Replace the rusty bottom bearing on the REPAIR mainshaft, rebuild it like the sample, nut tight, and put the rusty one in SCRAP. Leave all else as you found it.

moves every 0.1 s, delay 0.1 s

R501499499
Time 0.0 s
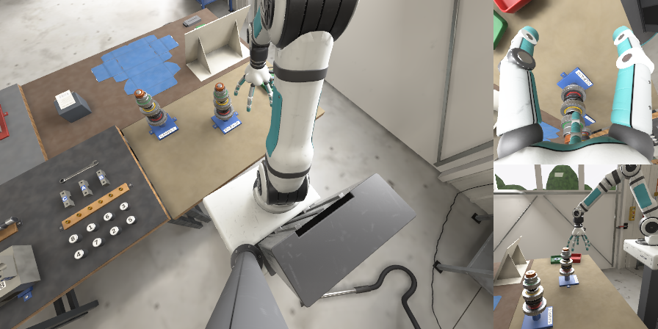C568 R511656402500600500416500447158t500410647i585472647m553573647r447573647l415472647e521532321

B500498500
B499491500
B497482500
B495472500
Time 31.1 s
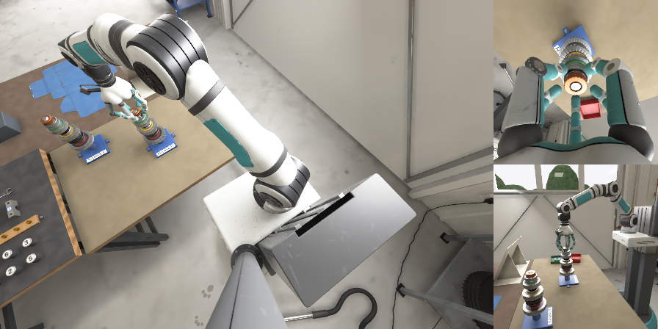C568 R387648371500600500581500559053t500466646i534489647m520528646r480528646l467489647e470553321

R502499500501552500500t500504500i495502500m497496500r503496500l505502500
R502499500501551500500t500508500i492503500m495493500r505493500l509503500
R501498499500543500500t500510500i490503500m494491500r506492500l510503500
R501498500500531501500t500504498i492502497m496495497r504494497l507502497
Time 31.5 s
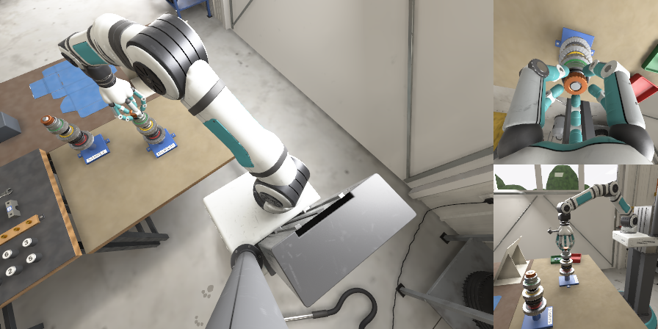C568 R387648371500600500599500487043t500471646i529491647m517524646r483524647l472491647e470553321

R502499500500517501500t500499500i499500500m500500501r500499500l501500500
R502499499500506500500t500502499i496502498m497496498r503496498l506501498
Rt500511496i485506493m490487493r510487493l517505492
R501499500t500519492i474509486m484478486r516478486l527508485
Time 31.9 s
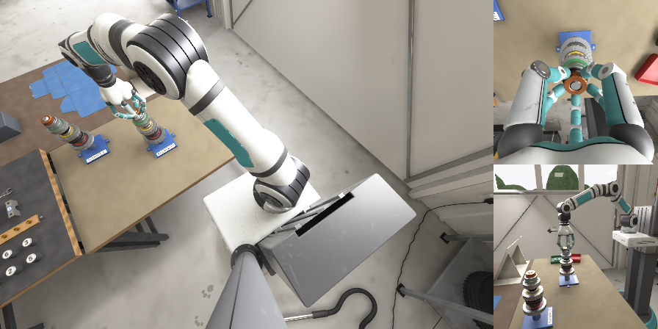C568 R387648371500600500594500466037t500473646i525491646m516521646r485521646l475493647e470553321

R501499500500498500500t500520490i471510482m483476483r517476483l529509482
R502498500500488500500l529508482
R502498500500476500500i473509483
R501498500500462500500
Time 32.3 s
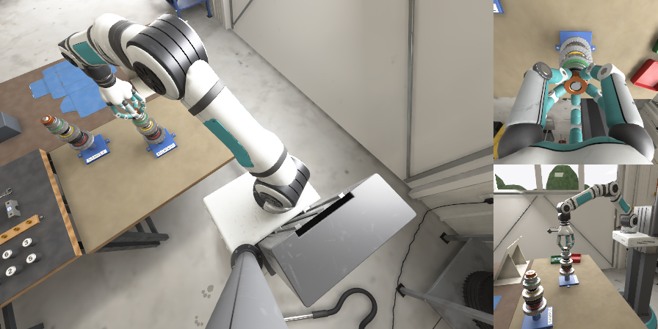C568 R387648371500600500597500477033t500475645i523492646m514520645r486519645l477493646e470553321

R501498500500452500500
R501498500500448500500
R501498500500447500500
R501498500500446500500
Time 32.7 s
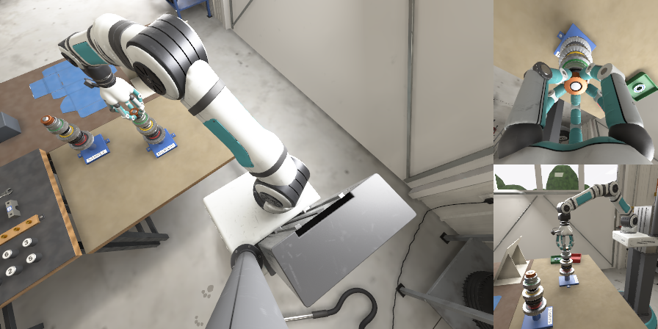C568 R387648371500600500589499546033t500475645i523492646m514520645r486519645l477493646e470553321

R501498500500446500500
R501498500500447500500
R501498499500447500500
R501499499500446500500
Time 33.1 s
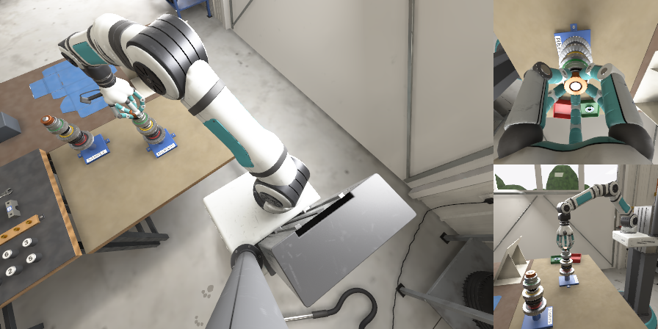C568 R387648371500600500529500596033t500475645i523492646m514520645r486519645l477493646e470553321

R501499499500446500500
R501499499500447500500
R502499499500447500500
R502499499500447500500
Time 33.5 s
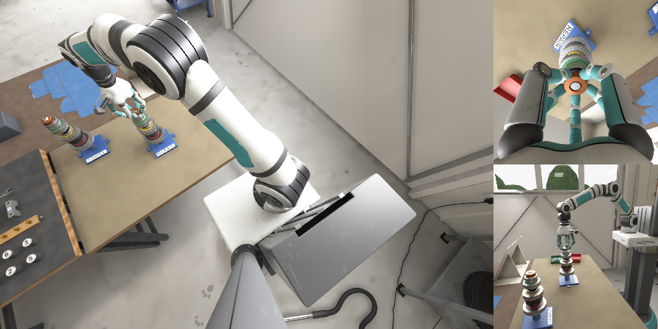C568 R387648371500600500452500588033t500475645i523492646m514520645r486519645l477493646e470553320

R502499499500447500500
R502499499500446500500i473510483m486476484
R502499499500446500500
R502499499500447500500
